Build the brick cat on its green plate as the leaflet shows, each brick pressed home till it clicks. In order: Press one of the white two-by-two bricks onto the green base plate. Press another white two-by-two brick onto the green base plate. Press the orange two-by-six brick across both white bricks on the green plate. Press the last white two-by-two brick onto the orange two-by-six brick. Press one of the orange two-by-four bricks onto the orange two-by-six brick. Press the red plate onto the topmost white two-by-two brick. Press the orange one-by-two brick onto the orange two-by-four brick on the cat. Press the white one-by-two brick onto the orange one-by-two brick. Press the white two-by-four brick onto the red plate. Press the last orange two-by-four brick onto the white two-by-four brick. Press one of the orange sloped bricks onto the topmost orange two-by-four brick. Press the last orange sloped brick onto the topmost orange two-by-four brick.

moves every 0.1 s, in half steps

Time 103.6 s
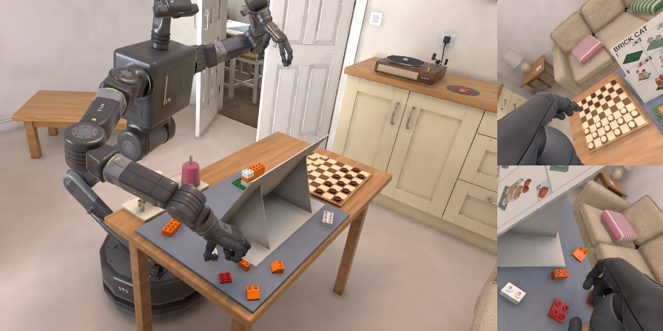C529 R499674439500600500597500522026t516518606i516575607m506543574r490540566l479540559e408611463 L531587620500600500416500554096t515512623i521394624m504394625r487393622l472396602e516585697

hold
hold
hold
R502532502
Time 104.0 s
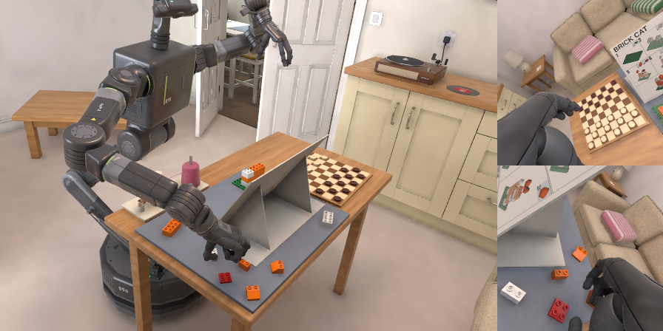C529 R499674438500600500597500522026t516518606i516575607m506543574r490540566l479540559e408611463 L530587620500600500416500554096t515512623i521394624m504394625r487393622l472396602e516585697

R504562503
R501556504
R500522502
hold
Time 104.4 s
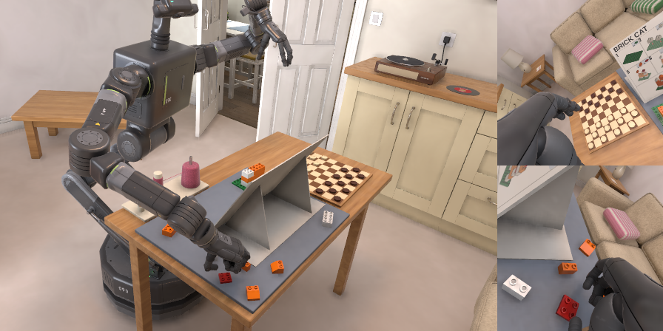C529 R500683439500600500597500522026t516518606i516575607m506543574r490540566l479540559e410615464 L531587620500600500416500554096t515512623i521394624m504394625r487393622l472396602e516585697

hold
hold
hold
R502518502
R502538502
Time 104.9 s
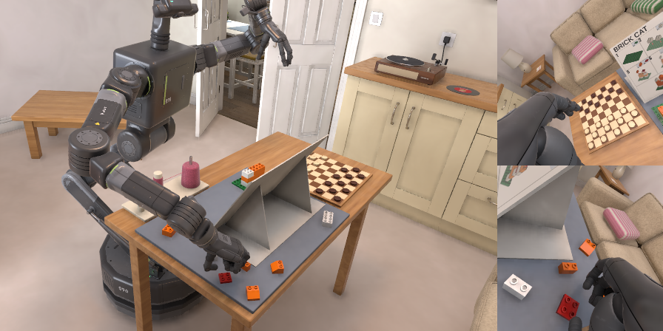C529 R500683439500600500597500522026t516518606i516575607m506543574r490540566l479540559e410615464 L531587620500600500416500554096t515512623i521394624m504394625r487393622l472396602e516585697

R499546504
R500534502498502500500
R500520502
R498512502
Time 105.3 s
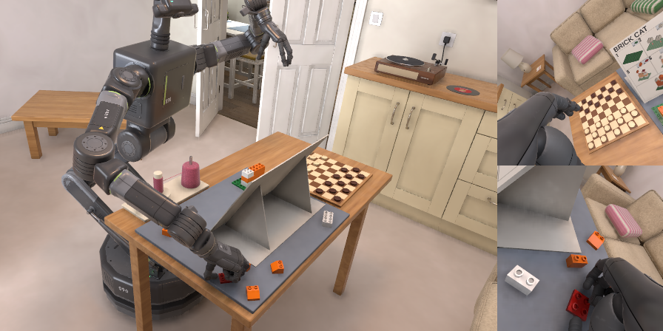C529 R500691439500600500598500522026t516518606i516575607m506543574r490540566l479540559e412618465 L531587620500600500416500554096t515512623i521394624m504394625r487393622l472396602e516585697

R500504502500500500500
hold
hold
Rt500502500i500498501
Rt500504500i500496501
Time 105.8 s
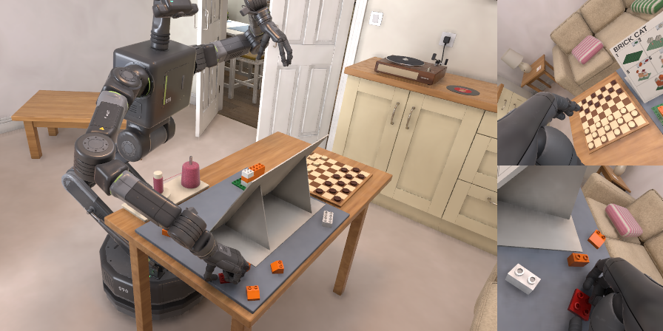C529 R500692439500600500598500522025t516519606i516574607m506543574r490540566l479540559e412619465 L531587620500600500416500554096t515512623i521394624m504394625r487393622l472396602e516585697

Ri500496501
Rt501503500i501495500
R498500500t501502500i501495500
Ri501495500
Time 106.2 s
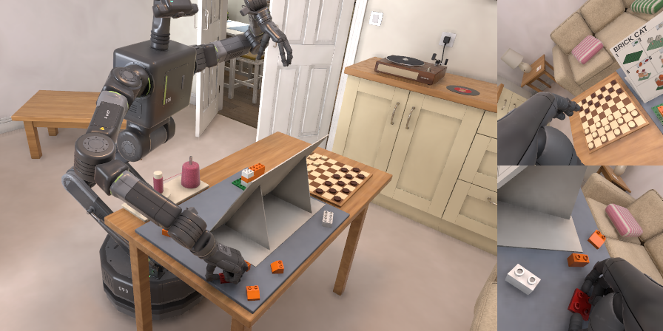C529 R500692439500600500598500522018t517523606i517568607m506543574r490540566l479540559e413619465 L531587620500600500416500554096t515512623i521394624m504394625r487393622l472396602e516585697

Rt500503500i500495500
Rt500499500i499500500
Rt500502499i500498499m500500499
Rt500505498i501496498m500500497r500500497l500500497
Rt500507498i501494498
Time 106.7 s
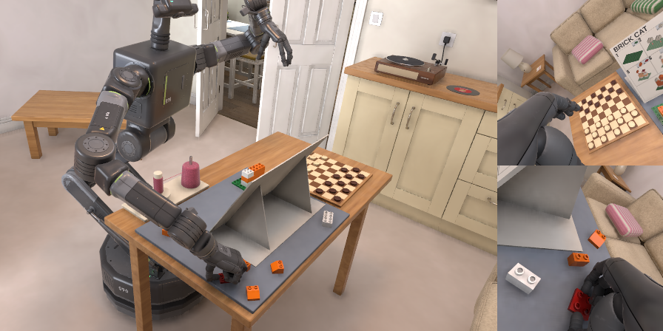C529 R500692439500600500598500522016t517524606i517567607m506544572r490540564l479540558e413619465 L531587620500600500416500554096t515512623i521394624m504394625r487393622l472396602e516585697

Rm500500497r500500497
Rt500507498i501492498m500500497r500500497l501501498
Rm500500497r500500497l501501498
Rm500500497l501501498
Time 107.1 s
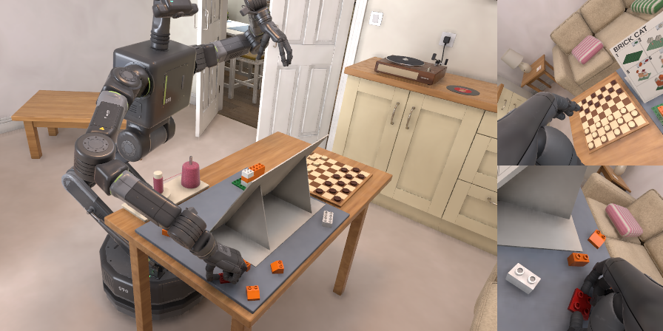C529 R500692439500600500598500522016t517525607i517567607m506544569r490540561l479540555e413619465 L530587620500600500416500554096t515512623i521394624m504394625r487393622l472396602e516585697

Rm500500497r500500497l500500498
R498484502500494500500
R497460504500486500500m500500497r500501497l500500498
R493428509500476500500
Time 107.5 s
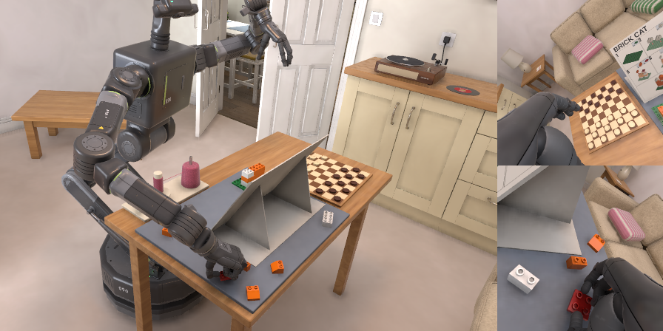C529 R500688439500600500596500527016t517525607i517567608m506544565r490541558l479541553e412618465 L531587620500600500416500554096t515512623i521394624m504394625r487393622l472396602e516585697

R484406516500466500500e487464492
R472396527500460500500m500501498r499501499l500501499e477458493
R463396539500456500500
R455406551500458500500
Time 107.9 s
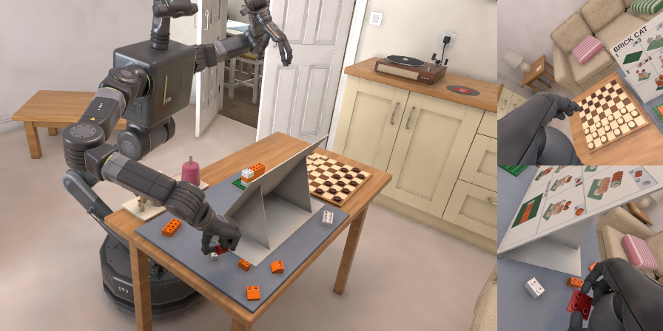C529 R494669445500600499586500552016t517525607i517567608m506545563r490542557l478542551e408611463 L530587620500600500416500554096t515512623i521394624m504394625r487393622l472396602e516585697

R449414562502458500500r500501499
R452422574502456500500
R461434584502456500500
R474442591500458500500
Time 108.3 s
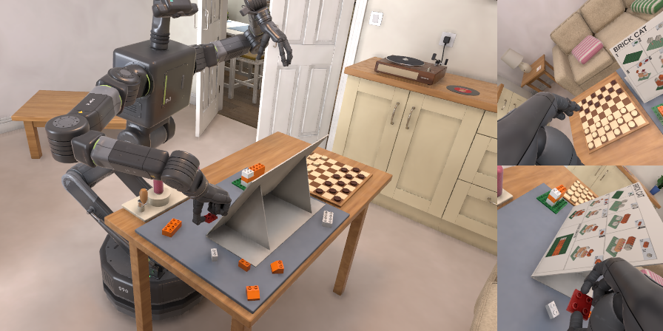C529 R486655459501600499567500574016t517525607i517567608m506545563r490542556l478542551e400606463 L530587620500600500416500554096t515512623i521394624m504394625r487393622l472396602e516585697

R483450599500458502500
R492456604502458502500
R500464607502458502500
R508474608502458500500e535500497
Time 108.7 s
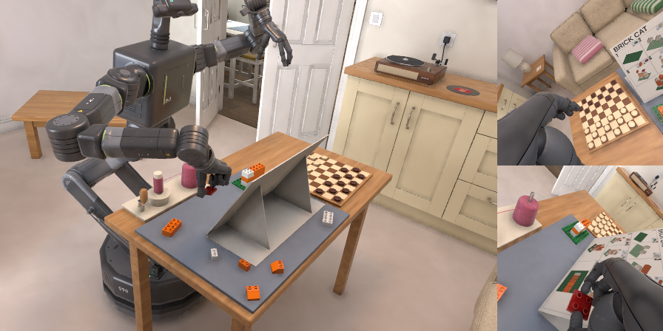C529 R485647479500600499543501590016t517525607i517567608m506545563r490542556l478542551e401605463 L530587620500600500416500554096t515512623i521394624m504394625r487393622l472396602e516585697

R512484607502456500500e549500496
R518494605502458500500
R525502602500458500500
R529508601500458500500
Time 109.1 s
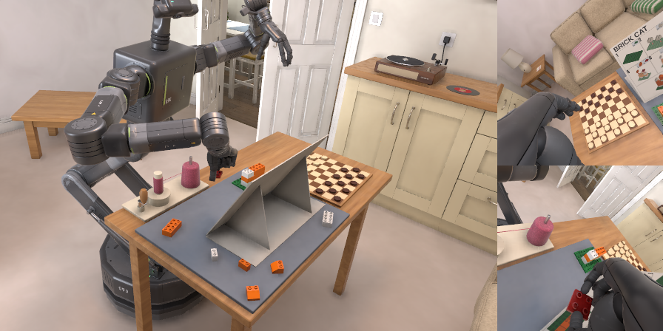C529 R489646499500600499516501599016t517525607i517567608m506545563r490542556l478542551e411606463 L531587620500600500416500554096t515512623i521394624m504394625r487393622l472396602e516586697

R531514599502458500500
R534520597502458500500
R536524595500458500500
R538528596500458500500e601518531
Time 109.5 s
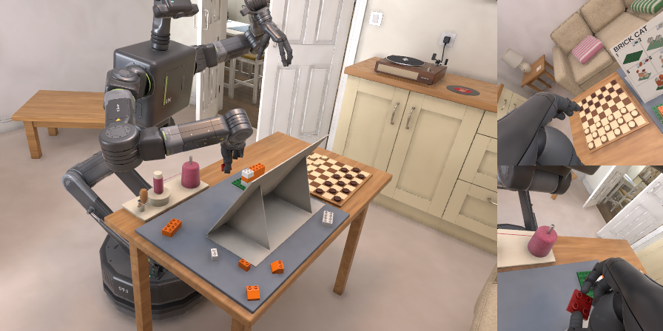C529 R496651518500600500487500599016t517525607i517567608m506545563r490542556l478542551e430611466 L531587620500600500416500554096t515512623i521394624m504394625r487393622l472396602e516586697

R540532596500458500500
R542534592500458498500
R540536592500458498500
R541538590500458500500
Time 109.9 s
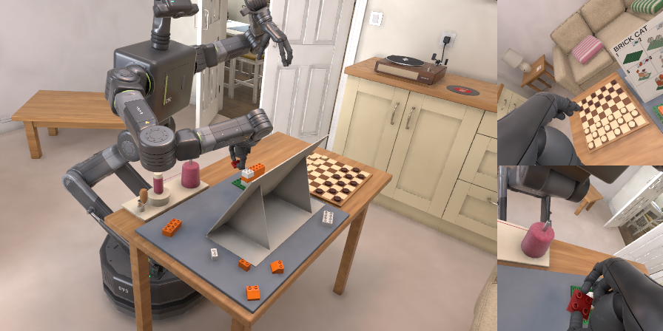C529 R504658536500600500459500591016t517525607i517567608m506545563r490542556l478542551e450615475 L531587620500600500416500554096t515512623i521394624m504394625r487393622l472396602e516585697

R541540590500458500500e595518573
R539544586500458500500e589516578
R538546582500458498500e580516583
R529548568500464498500
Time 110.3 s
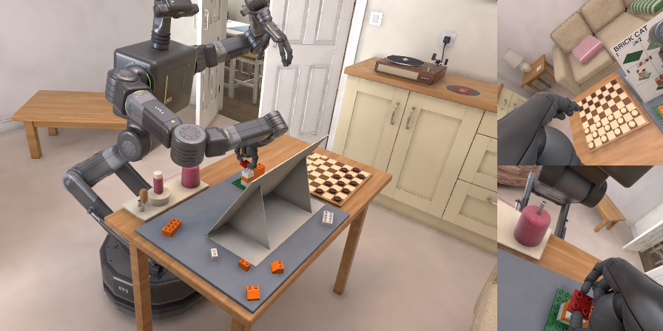C529 R512667553500600500435500576016t517525607i517567608m506545563r490542556l478542551e467619490 L531587620500600500416500554096t515512623i521394624m504394625r487393622l472396602e516585697

R520544547500472498500
R509530523500482498500
R503514508
hold
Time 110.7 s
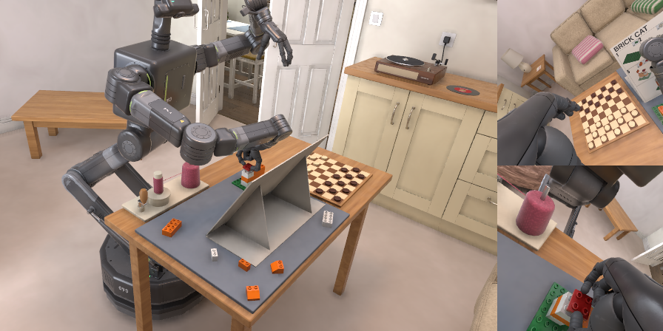C529 R514672558500600500427500568016t517525607i517567608m506545563r490542556l478542551e473622499 L531587620500600500416500554096t515512623i521394624m504394625r487393622l472396602e516585697

hold
hold
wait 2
R496498497
hold
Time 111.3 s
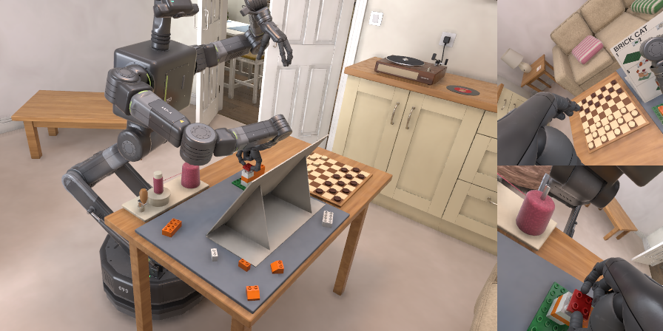C529 R514672558500600500427501569016t517525607i517567608m506545563r490542556l478542551e473622499 L531587620500600500416500554096t515512623i521394624m504394625r487393622l472396602e516585697

hold
hold
R498494498491500507500
R498492498482500512500
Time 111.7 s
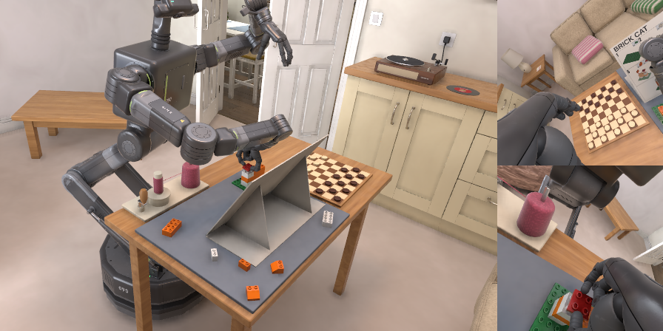C529 R514672557498600496427501569016t517525607i517567608m506545563r490542556l478542551e474621499 L531587620500600500416500554096t515512623i521394624m504394625r487393622l472396602e516585697

R498492500476500513500
R498494500476500511500
R498496500485500508500i502491496r500501500
hold
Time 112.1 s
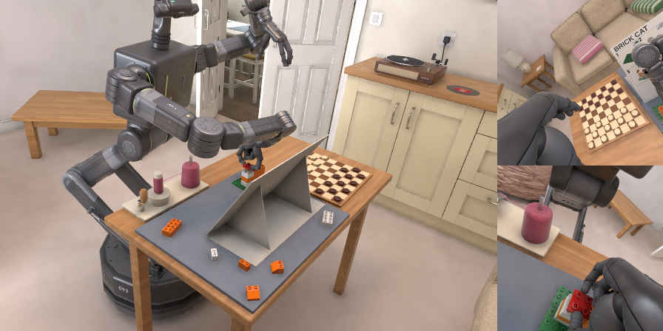C529 R514671557491598484427505568016t517525607i518567608m506545563r490543556l478542551e478619505 L531588620500600500416500554096t515512623i521394624m504394625r487393622l472396602e516585697

hold
R498498498
hold
R498500500498500500500
R498506500494500499500
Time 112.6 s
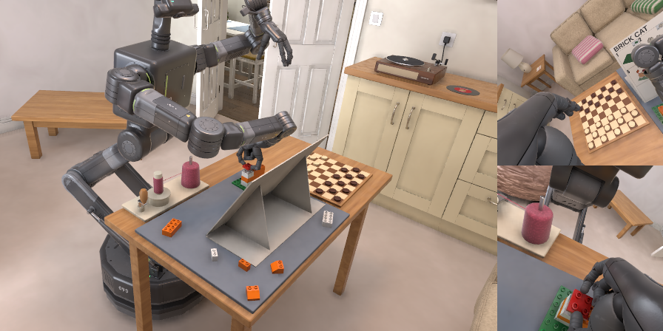C529 R514671557491598483427505568016t517525607i518567608m506545563r490543556l478542551e478619505 L531587620500600500416500554096t515512623i521394624m504394625r487393622l472396602e516585697

R498512500492502499500
R500514500
R498510500
hold
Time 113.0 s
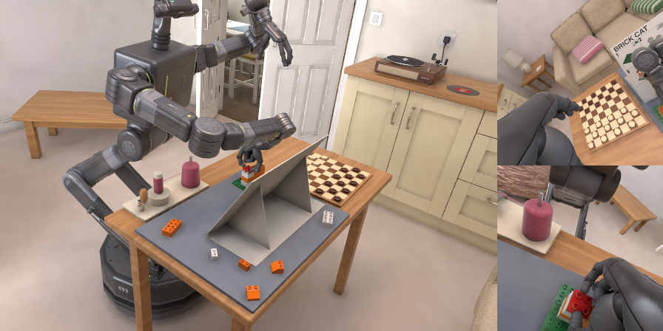C529 R514674557491598480428507569016t517525607i518567608m506545563r490543556l478542551e479620506 L531588620500600500416500554096t515512623i521394624m504394625r487393622l472396602e516585697

hold
hold
Rt500509496i501489495
R498500500t500510496
R496504499
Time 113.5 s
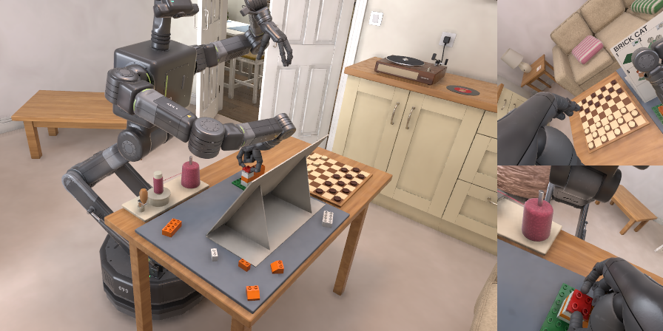C529 R514674557491598480428507569016t517525607i517567608m506545563r490543556l478542551e479620506 L531587620500600500416500554096t515512623i521394624m504394625r487393622l472396602e516585697

R496510499
R498514500
R498518500
R498520500
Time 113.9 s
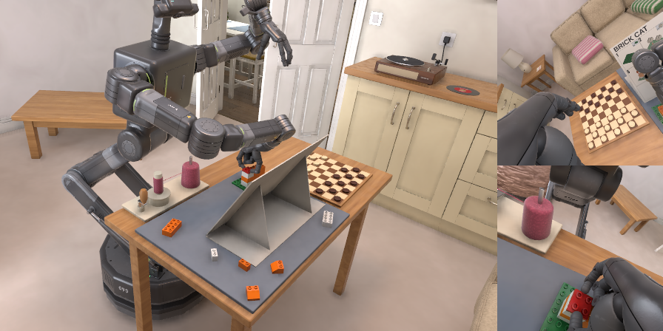C529 R514676557491598480428507569016t517525607i517567607m506545563r490543556l478542551e478621506 L531587620500600500416500554096t515512623i521394624m504394625r487393622l472396602e516585697

R498520500e500504502
hold
hold
R496508497
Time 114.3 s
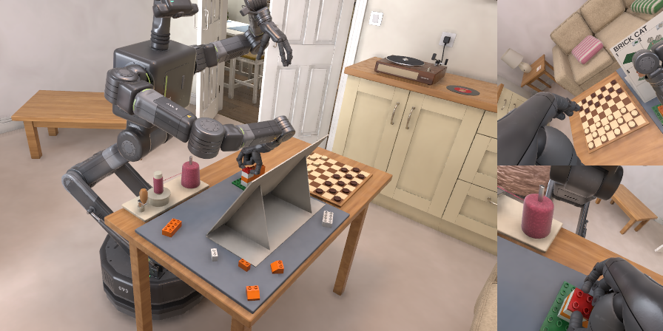C529 R514677557491598480428508569016t518525606i518566605m506545563r490543556l478542551e479620506 L531588620500600500416500554096t515512623i521394624m504394625r487393622l472396602e516585697

R496502497
R496500497
hold
hold
R496500499t500507497i501492498
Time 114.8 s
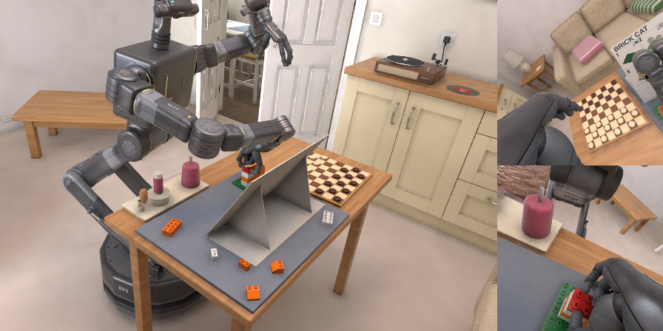C529 R514676557491598480428507569016t517525607i518566606m506545563r490543556l478542551e479620506 L531587620500600500416500554096t515512623i521394624m504394625r487393622l472396602e516585697

Rt500503499i500497499
R498498500t500499500i500501500
R498496500t500498500
Rt500497500i500502500
R498494500t500497500i500502499
R498490498t499494500i499506500m500500502r500499501l500499501
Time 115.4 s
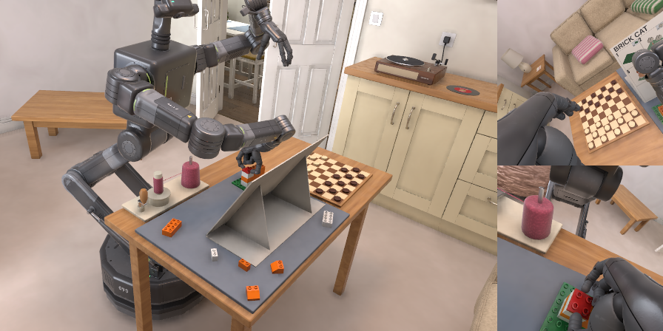C529 R514676557491598480428507569019t518523607i517569606m506545563r490543556l478542551e479620506 L531587620500600500416500554096t515512623i521394624m504394625r487393622l472396602e516585697

R498480498t499496500i499506501m500499506r500498504l500498504
R498460500i499505501m500498507r500499503l500499503
R498444500m500499507r500499507l501499506
R498456500m500500505r500499505
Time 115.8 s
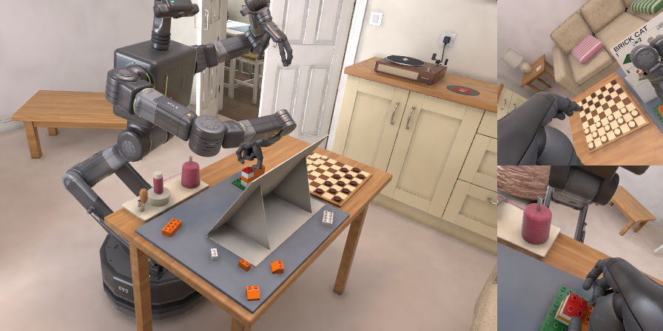C529 R514669557491598480428507569026t517519607i516575607m506543570r490541560l478540555e479617505 L531587620500600500416500554096t515512623i521394624m504394625r487393622l472396602e516585697

Rm500501504r500499505
Rl500500502
Rr500500502
hold
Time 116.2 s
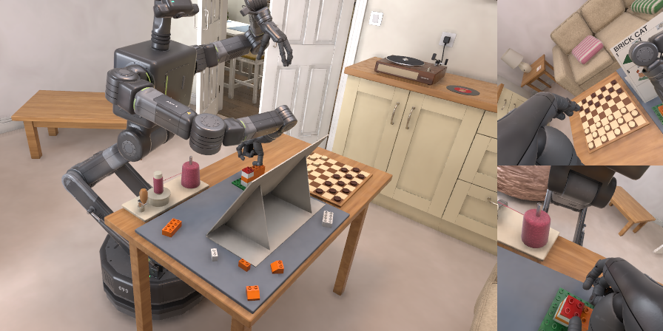C529 R514667557491598480428507569026t517519607i516575607m506544574r490540566l479539559e479616505 L531587620500600500416500554096t515512623i521394624m504394625r487393622l472396602e516585697

R496500497502500498500t500505500i500495501
R496500497506500497500
R499502496509502495500
R498504498511502495500i501495500
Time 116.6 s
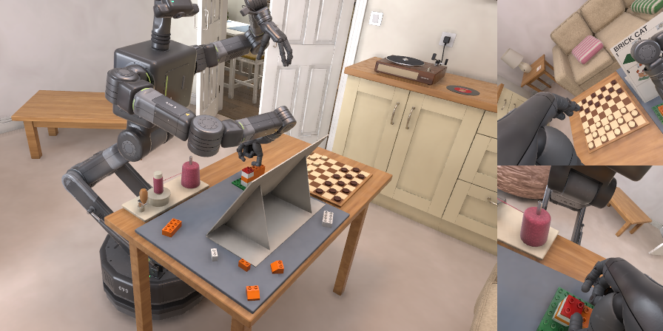C529 R514668557493598484428506570019t517523607i517570608m506544574r490540566l479539559e478617504 L531587620500600500416500554096t515512623i521394624m504394625r487393622l472396602e516585697

R498504498511500495500i501494500
R498504498511500495500t501502500
R498502498509500495500t501503500i501495500
R498504498509500495500t500504500i500495500e491500489
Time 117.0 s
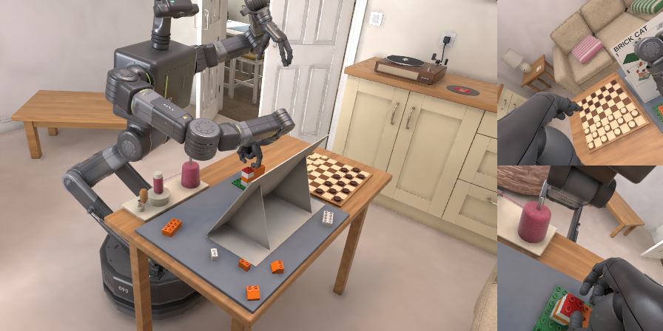C529 R514669557495599490429504570014t517525607i518564608m506544574r490540566l479539559e476619501 L531587620500600500416500554096t515512623i521394624m504394625r487393622l472396602e516585697

R499504496509500495500t500504500i500495500
R499504496511500495500t500504500i500495500
R496504497511500495500t501504500i501494500
R498504498511500495500t500504500i501494500
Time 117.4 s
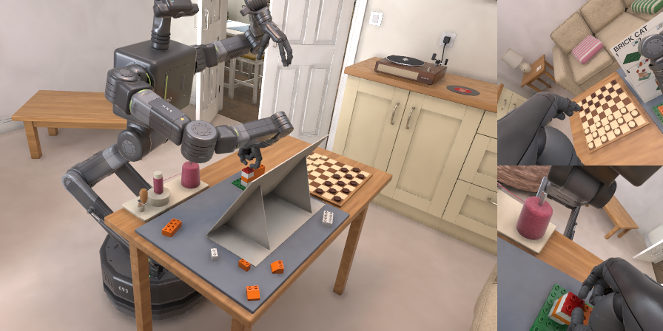C529 R514670557499600497429501570005t518530607i518557608m506544574r490540566l479539559e474620499 L531587620500600500416500554096t515512623i521394624m504394625r487393622l472396602e516585697

R498502498509500495500t500504500i501494500
Rt500504499i501495499
Rt500504499
Rt500504499
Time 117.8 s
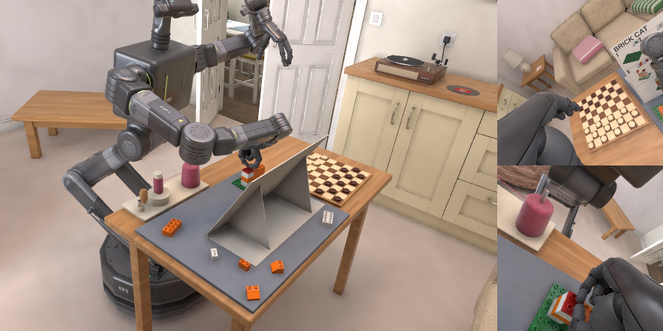C529 R514670557500600500429500570000t518535606i520552608m506544574r490540566l479539559e473621498 L531587620500600500416500554096t515512623i521394624m504394625r487393622l472396602e516585697

Rt500504500
Rt500504500
R498502498t500504500
R498508498500498502500t500504500
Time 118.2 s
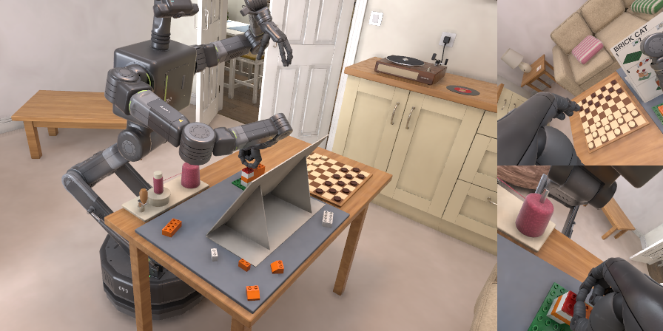C529 R514671556500600500428500570000t517539606i520552608m506544574r490540566l479539559e473621498 L531587620500600500416500554096t515512623i521394624m504394625r487393622l472396602e516585697

R498512500t500502500
R498512500t500502499i500497499m500500499r500500499l500500499
R498510500m500500497r500500497l500500498
R498510500l500500497
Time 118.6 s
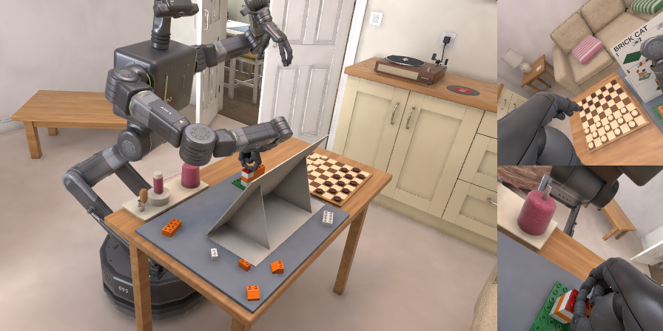C529 R514673557499600500428499569000t517540607i519551608m506544572r490540564l478540558e473622498 L531587620500600500416500554096t515512623i521394624m504394625r487393622l472396602e516585697

R498510500m500500497r500500497
R498512498m500500497r500501498l501500498
R500516498t501507496i501494497r500501498
R500520498t502513493i502489494m500500498r500501498l500501498
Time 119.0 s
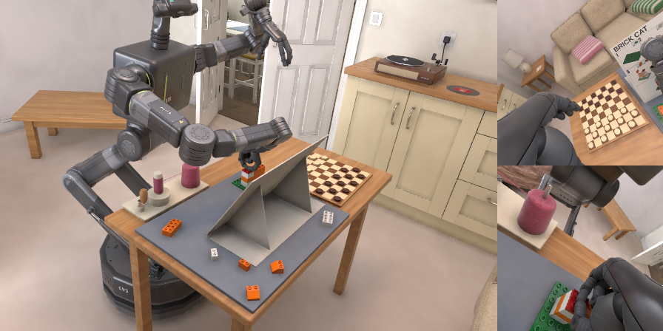C529 R514674557499600500428499569000t517540605i520550606m507544569r490541562l479540556e473623499 L530587620500600500416500554096t515512623i521394624m504394625r487393622l472396602e516585697

R500524498t503516490i503486491m500500497r500500497l500501498
R500530498m500500497l500501498
R499534496m500500497r499500497l500501498
R499538496t502516492m500500497l500501498
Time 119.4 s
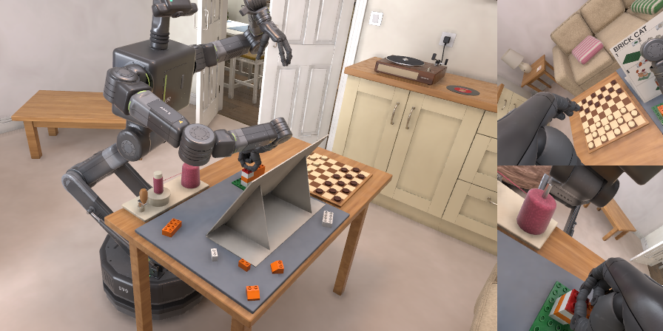C529 R514674557499600501428499569000t518540604i520550605m507544566r490541558l478541553e473623499 L530587621500600500416500554096t515512623i521394624m504394625r487393622l472396602e516585697

R501500496r500501498l500501498
Ri502487493m500501498r500501498
Rl500500499
Ri503486491m500501499r500501499
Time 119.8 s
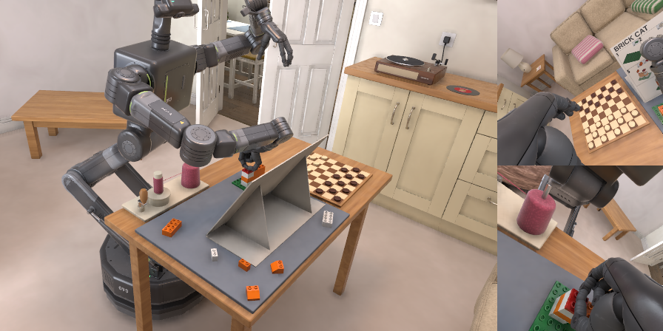C529 R515674557499600500428499569000t517541606i520550607m507545563r490542556l478542551e473623499 L531588620500600500416500554096t515512623i521394624m504394625r487393622l472396602e516585697

hold
hold
R496492497498500498500t502514492i502488492m500500499r500501499l500501499
R497480496t502508495i502492495m500501497r500501498l500501498
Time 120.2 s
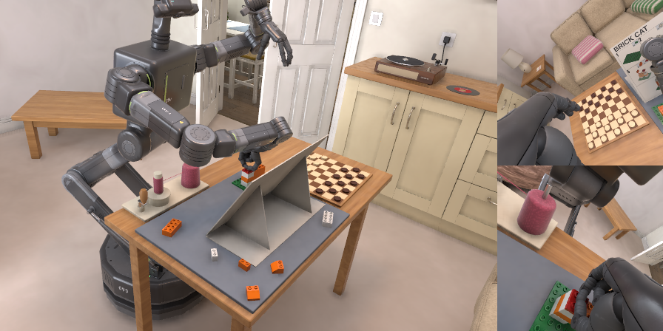C529 R514673557500600500428500569000t517541606i520550607m507545563r490543556l478542551e473623499 L531587620500600500416500554096t515512623i521394624m504394625r487393622l472396602e516585697

R497466496t501503497i501497498
R496460497500502498500t500500499i500500499m500500499r499501499
R498472500t500500499m500499503r499499502l501499502
R498488500m500498505r500499504l501498503
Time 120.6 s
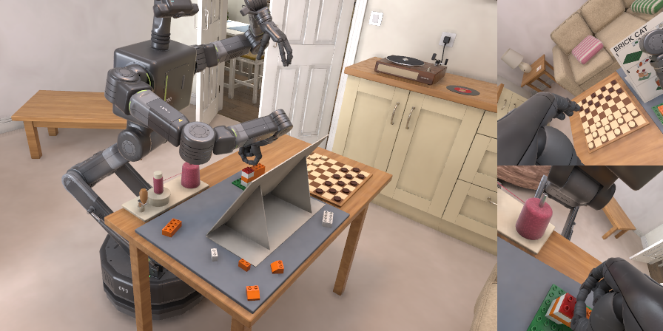C529 R514667556501600499428501570000t517539606i519551607m507545562r490543555l478542550e473620497 L531587620500600500416500554096t515512623i521394624m504394625r487393622l472396602e516585697

R498498500m500499505r500498504l501498504
R498498500m500499504r500499503l501499503
Rm500500503r500499502
Rt501500501i500501503
Rt501491510i498512513m499499512r500500501
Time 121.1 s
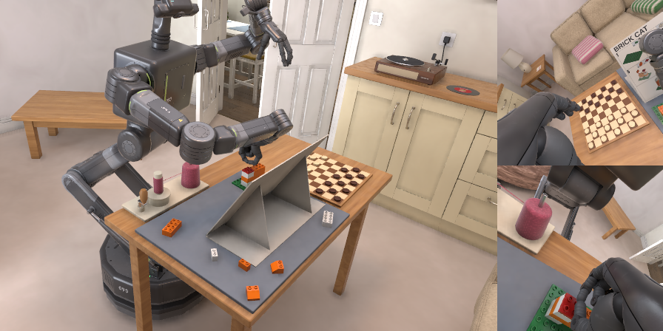C529 R514667556501600499428501570000t517539606i519551607m507544567r490541559l479540554e473620497 L531587620500600500416500554096t515512623i521394624m504394625r487393622l472396602e516585697

Rt499475518i499532519m498508536r500500502l500500501
Rt500460517i503548514m499541554r500500503l500500502
Rt498461509i505540505m498556545r500500504
Rt499471500i505521498m501549522l500500502
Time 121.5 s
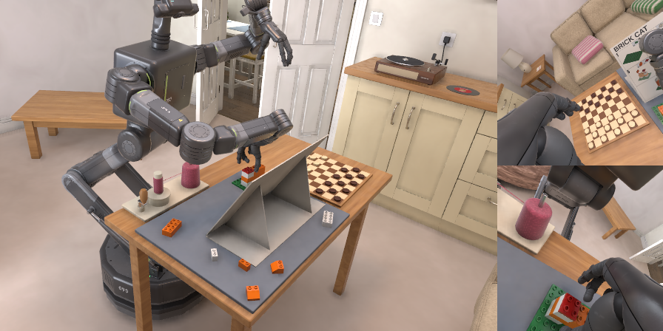C529 R514667556501600499428501570070t517502626i521598626m504576622r490541562l478540556e473620497 L531587620500600500416500554096t515512623i521394624m504394625r487393622l472396602e516585697

Rt498486498i503508498r500500502
Rt499494498m502514500r500500502l500500502
hold
R496496497t500503501i500498500m501496500r500499502l501499502
